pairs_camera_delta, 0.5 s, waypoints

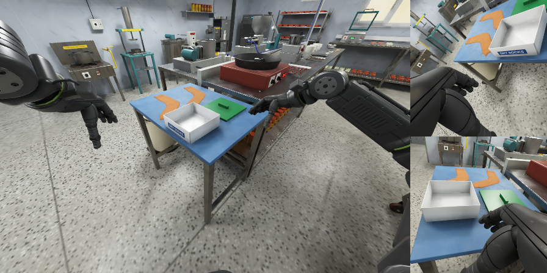R 190 -68 493, -51 73 45, -23 -62 75, 81, tips 13 -10 103, 18 89 104, 3 90 105, -11 90 102, -24 88 86. L -243 -15 334, 0 77 64, 16 63 -76, 81, tips 13 10 103, 18 -89 104, 3 -90 105, -11 -90 102, -24 -88 86. Base. Camera 1259, 0 -77 -64

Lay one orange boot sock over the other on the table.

R: position x=-154 y=+10 z=-10 rotation rx=+14.0 ry=+2.2 rz=-35.3 | L: position x=-1 y=+0 z=-1 rotation rx=+0.1 ry=+0.1 rz=-0.1 | base forward=+0 left=+0 turn_left=+0.0
